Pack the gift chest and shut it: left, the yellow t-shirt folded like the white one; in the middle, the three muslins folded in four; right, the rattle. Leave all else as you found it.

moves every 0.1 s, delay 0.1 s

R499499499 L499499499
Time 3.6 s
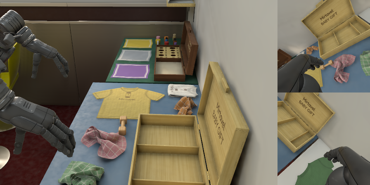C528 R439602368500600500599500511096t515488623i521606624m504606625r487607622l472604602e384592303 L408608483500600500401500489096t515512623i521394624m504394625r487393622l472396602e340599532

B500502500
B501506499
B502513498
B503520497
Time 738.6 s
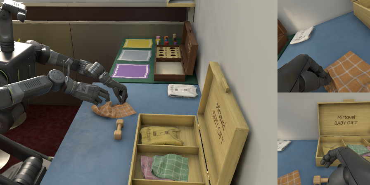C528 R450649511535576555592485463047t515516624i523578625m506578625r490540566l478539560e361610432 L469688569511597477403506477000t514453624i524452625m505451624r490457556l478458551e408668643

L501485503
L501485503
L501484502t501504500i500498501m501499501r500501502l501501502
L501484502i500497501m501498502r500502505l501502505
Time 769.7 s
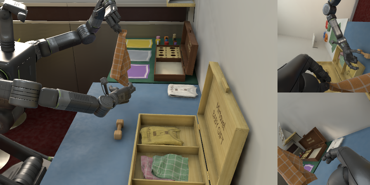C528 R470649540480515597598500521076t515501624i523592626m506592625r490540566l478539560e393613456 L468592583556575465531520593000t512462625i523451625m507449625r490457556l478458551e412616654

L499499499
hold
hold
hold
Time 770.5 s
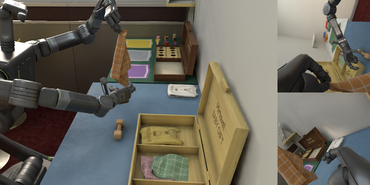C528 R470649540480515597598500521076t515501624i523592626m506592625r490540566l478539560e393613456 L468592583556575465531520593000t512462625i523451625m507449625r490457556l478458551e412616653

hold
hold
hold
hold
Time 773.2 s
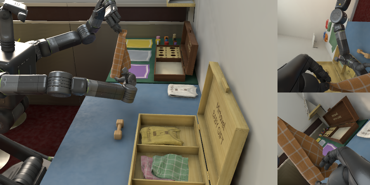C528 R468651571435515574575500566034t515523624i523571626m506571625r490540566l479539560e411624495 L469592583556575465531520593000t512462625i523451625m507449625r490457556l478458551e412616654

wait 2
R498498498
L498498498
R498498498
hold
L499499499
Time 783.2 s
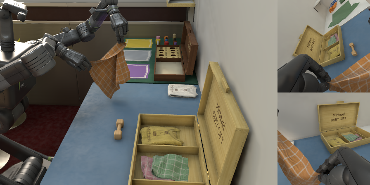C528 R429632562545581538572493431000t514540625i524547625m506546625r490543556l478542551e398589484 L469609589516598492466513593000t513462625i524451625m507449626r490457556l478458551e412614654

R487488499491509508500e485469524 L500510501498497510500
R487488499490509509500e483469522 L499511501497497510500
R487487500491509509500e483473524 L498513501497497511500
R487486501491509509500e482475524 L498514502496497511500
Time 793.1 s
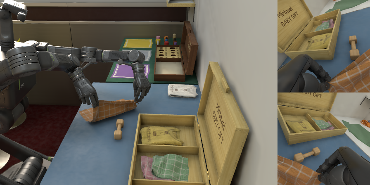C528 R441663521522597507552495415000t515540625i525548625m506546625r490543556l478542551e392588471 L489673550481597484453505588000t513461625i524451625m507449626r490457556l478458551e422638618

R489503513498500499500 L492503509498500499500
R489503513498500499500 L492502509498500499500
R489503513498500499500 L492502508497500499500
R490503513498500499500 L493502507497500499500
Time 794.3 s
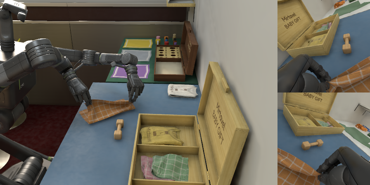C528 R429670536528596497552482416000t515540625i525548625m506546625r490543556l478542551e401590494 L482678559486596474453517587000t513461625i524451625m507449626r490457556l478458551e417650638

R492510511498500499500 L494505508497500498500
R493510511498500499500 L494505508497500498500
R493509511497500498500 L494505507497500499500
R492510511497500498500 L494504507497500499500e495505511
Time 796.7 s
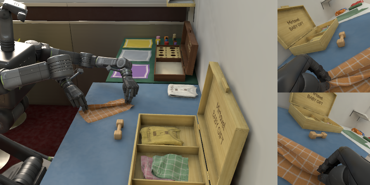C528 R422685548534593487550471419000t515540625i525548625m506546625r490543556l478542551e410612510 L477686568491593463455529584000t513461625i524451625m507449626r490457556l478458551e409658651

R498500501 L498499502
R497500502 L496498502499500500500
R496501502499500500500 L495500503499500499500
R496501503498500499500 L495500503499500499500
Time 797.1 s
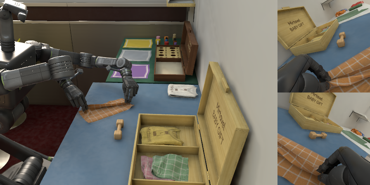C528 R421685549534593486550469419000t515540625i525548625m506546625r490543556l478542551e411613512 L476686569492592462455531584000t513461625i524451625m507449626r490457556l478458551e408659653

R496501503 L496500503499500499500
R496500502e499499506 L496500502
R497500501e499498504 L497499501499500500500
Re499498503 L498498501
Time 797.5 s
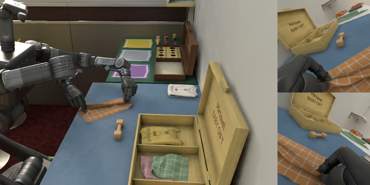C528 R420686550535592485550468420000t515540625i525548625m506546625r490543556l478542551e410613515 L475686571493592461455532583000t513461625i524451625m507449626r490457556l478458551e406660654

R498500500
R499499500 L499499500
hold
hold
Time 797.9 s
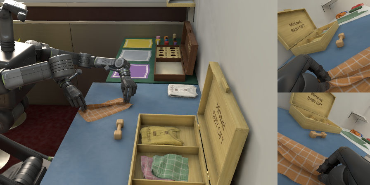C528 R420686551535592485550468420000t515540625i525548625m506546625r490543556l478542551e410613515 L474686571493591460455533583000t513461625i524451625m507449626r490457556l478458551e406660655

hold
Rt504533484i494485493 L499499499500499499500
Rt503519491i497496498m500498496r500499502l500499501 L498499499t503493497i500498501m499498499r500501502l500501501
R498498500t501491499i501517502m501522502r500499503l501499503 L497499500501500500500t502514500i502479503m500480501r500501504l501502505
R497498501501500500500t501472500i501532501m501532501r500498508l501498507 L497498501502500501500t502527500i502467501m500469500r500503507l501503506
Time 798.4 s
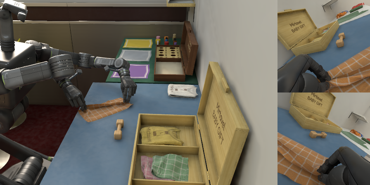C528 R420686551535592485550468420000t515541623i524553626m506552624r490542558l478541552e410613515 L474686571494592461455533583003t515462624i525444627m507443626r490458558l478460553e406660655

R497498502501500501500t500465501i500531500m500535501r500499505l500499505 L498496502502500501500t500529501i499472499m500475500r500502507l500501506
R498498502502500501500t499476500i498517498m499520499 L498496502502500501500m499486499l500500504
R498497503502500501500t500491499i499509498m500508499r500500502l500500502 L497496502503500501500t500507499i498493497
R497497503503500502500i500504499m500501500e501505496 L497496502503500501500i499498499r500500502
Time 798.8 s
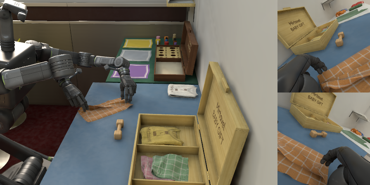C528 R419686552534593487550470419058t515509624i523581626m506585625r490541563l478540557e410613515 L473686572492593463454530584057t515489625i524417626m506417626r490460565l478461559e406659656

R496496503504500503500r500500502e502505491 L496495504504500502500m500499500
R496495504505500503500r500500502l500500501e502504490 L495494505505500503500t500501500l500500501
R496493505505500503500t500500501 L495491507506500503500
R495491506505500502500 L495490508505500502500
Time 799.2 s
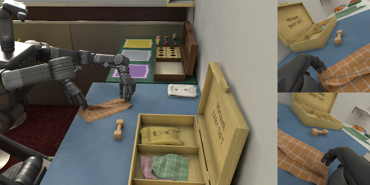C528 R418684554530595492551477417061t515509624i524584625m506585626r490541566l478539559e411614513 L472684575489594469453523585060t515491624i524416626m506416626r490460566l478461560e407656657

R495489505504500502500 L495488508504500501500
R495489504503500501500 L494487508503501501500
R496488504502500501500 L495486507502501502500
R496487503502500501500 L496486507502500502500
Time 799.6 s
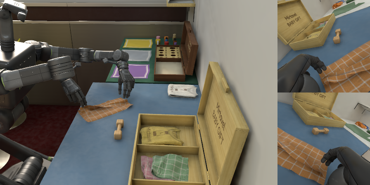C528 R416680557527596497552483416061t515509625i524584625m506585626r490541566l478539559e410612511 L470679579486596474453517587060t515491624i524416626m506416626r490460566l478461560e407652659

R496486502502500502500 L496486507503500501500
R496486502503500501500 L496486506503500501500
R497486502502500501500 L496486505502500501500
R497485502502500501500 L496487505502500501500
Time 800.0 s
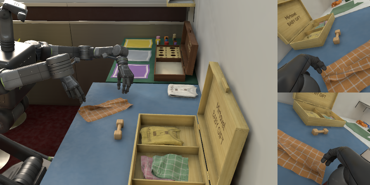C528 R415674558526597500552487416061t515509625i524584625m506585626r490541566l478539559e410609510 L468673582485596477453513587060t515491624i524416626m506416626r490460566l478461560e407648660

R497486501502500501500e497490498 L497487505
R497487500e497488497 L498488504501500501500
R498491499501500501500 L498491502501500501500
R499493499 L498494501
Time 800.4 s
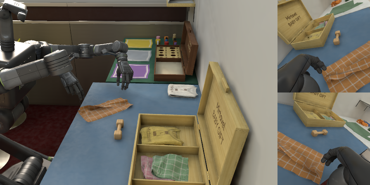C528 R414669559524597502552489416061t515509625i524584625m506585626r490541566l478539559e409605508 L468669584483596479453511587060t515491624i524416626m506416626r490460566l478461560e407646661

hold
hold
hold
R499499498501498500500 L498499498501500500500
R499499495501496500500 L497499497
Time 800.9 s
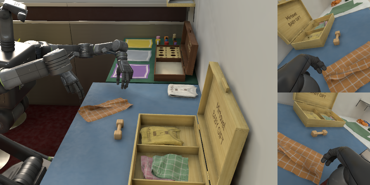C528 R414668559524597503553489416061t515509625i524584625m506585626r490541566l478539559e409605508 L468669584483596479453511587060t515491624i524416626m506416626r490460566l478461560e407646661

R499499492502494499500e497490487 L495498495501500499500
R498500489503492499500e493482485 L493499495502500499500e500499500
R499499487503490500500e491478479 L491499494e500496502
R500500485503488500500e490480474 L489500492502500500500
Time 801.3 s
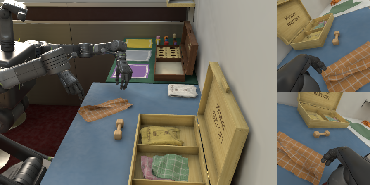C528 R414669556524597508561492421061t515509625i524584625m506585626r490541566l478539559e406599501 L466669583484597482453509588060t515491624i524416626m506416626r490460566l478461560e407645662

R501500484503487500500e491487470 L489498491502500499500
R500501484504487500500 L488499490503500499500
R501501485504487500500 L487499489
R501501486503486500500 L486500489502500500500
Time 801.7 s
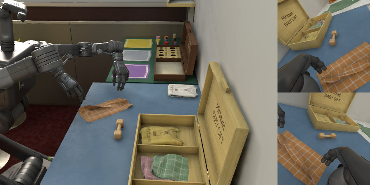C528 R414669550521596517574495433061t515509625i524584625m506585626r490541566l478539559e403596487 L461669579485598485453506588060t515491624i524416626m506416626r490460566l478461560e407644662

R501501487503487499500 L486500489502500500500
R501501487503487500500 L485500489502500500500
R503501487503486501500e487514459 L484500488
R504502486503486501500 L483500488501500500500
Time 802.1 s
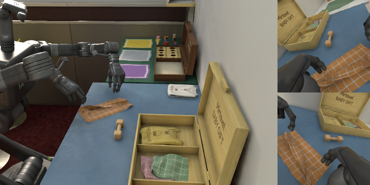C528 R415670545517595525586498449061t515509625i524584625m506585626r490541566l478539559e399599472 L455669575485598487453504588060t515491624i524416626m506416626r490460566l478461560e407644662

R506503486503486501500 L482501487501500500500
R506503487503486502500 L481501486501500500500
R507503488503487503500 L480502486501500500500
R507504488503487503500 L480503486502500500500
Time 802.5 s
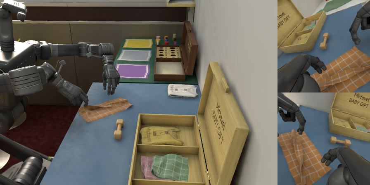C528 R418671540510595531594502466061t515509625i524584625m506585626r490541566l478539559e392603459 L449670570485598488453503588060t515491624i524416626m506416626r490460566l478461560e407644661

R506505489502487502500 L480504486
R506506490501487502500 L480504486502500500500
R505509491501488503500 L480507486502500501500
R504512493501489502500 L481509487502500501500
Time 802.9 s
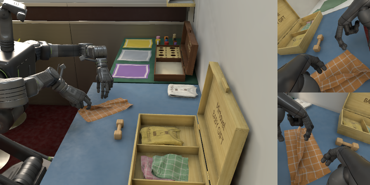C528 R421674536498594535599507486061t515509625i524584625m506585626r490541566l478539559e382609446 L440672563485598491452500588060t515491624i524416626m506416626r490460566l478461560e409645659

R503517495500491502500 L483515488503500500500
R502520497500493501500 L486519490504500500500
R502518497500495501500 L489518492
R500513498500497501500 L492513495502500500500
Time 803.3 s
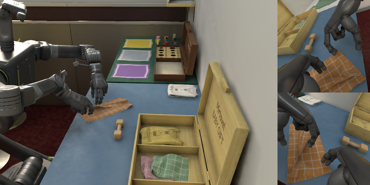C528 R422682533491593535600510499061t515509625i524584625m506585626r490541566l478539559e381615443 L434679559484599496452496588060t515491624i524416626m506416626r490460566l478461560e410648656

R500505500500498500500
L498500500
hold
hold
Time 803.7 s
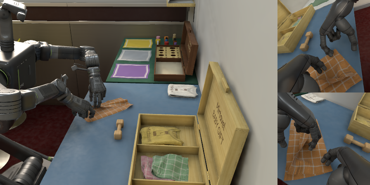C528 R422684533490593534599510501061t515509625i524584625m506585626r490541566l478539559e381616443 L432682558484599497452495588060t515491624i524416626m506416626r490460566l478461560e410648655

R499500500
hold
L499499501
hold
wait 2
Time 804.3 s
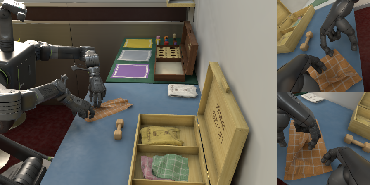C528 R422685533490593534599510501061t515509625i524584625m506585626r490541566l478539559e381616443 L433682558484599497452495588060t515491624i524416626m506416626r490460566l478461560e410648655

hold
R499500501
R499501501
R500502501
R500502500
R499502500
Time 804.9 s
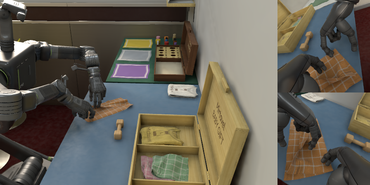C528 R422686533490593534599510501061t515509625i524584625m506585626r490541566l478539559e381617443 L433682558484599497452495588060t515491624i524416626m506416626r490460566l478461560e410648655

R499502501
R499503501
R499503501
R499502501
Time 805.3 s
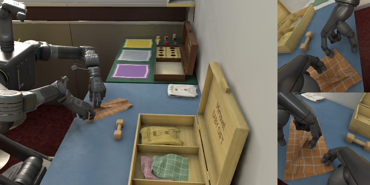C528 R422687533490593534599510501061t515509625i524584625m506585625r490541566l478539559e382618443 L433682558484599497452495588060t515491624i524416626m506416626r490460566l478461560e410648655

R499501501
R499501500
R499499500
hold
hold
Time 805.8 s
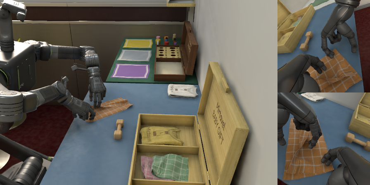C528 R422687533490593534600510501061t515509625i524584625m507584625r490541566l478539559e382618443 L432682558484599497452495588060t515491624i524416626m506416626r490460566l478461560e410648655

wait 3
L498501500
L498503501500500499500
L497506501501500498500
Rm499501500 L496508501501500497500
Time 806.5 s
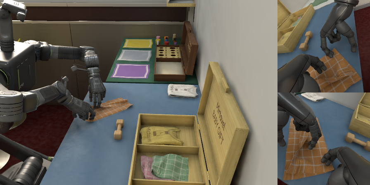C528 R422687533490593534600510501061t515509625i524584625m507584625r490541566l478539559e382618443 L432683558485599498452495588060t515491624i524416626m506416626r490460566l478461560e410649655

L495508501501501497500
L496506503502501497500
L496503506502500497500
L497501509501500497500
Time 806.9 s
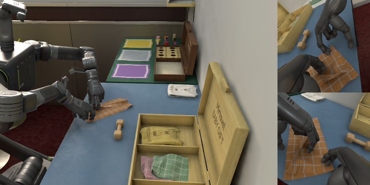C528 R422687533490593534600510501061t515509625i524584625m506585625r490541566l478539559e382618443 L431686559489599500453495588060t515491624i524416626m506416626r490460566l478461560e409650656

L497500512501500498500
L498499514501500498500
L500499514501500498500
L501499512
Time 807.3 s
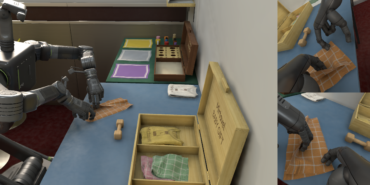C528 R422687533490593534600510501061t515509625i524584625m506585625r490541566l478539559e382618443 L430687565493600501453495588060t515491624i524416626m506416626r490460566l478461560e406649661

Rm501500500 L503499511501500499500
L505499511501500499500
L506499511501500498500
L507499510
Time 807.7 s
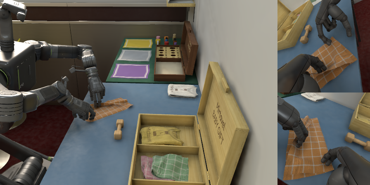C528 R422687533490593534599510501061t515509625i524584625m507585625r490541566l478539559e382618443 L432687569494600503453495588060t515491624i524416626m506416626r490460566l478461560e404649664

L507499509501500499500
L508499508501500499500
L509499507501500498500
Rm499500500 L509499507
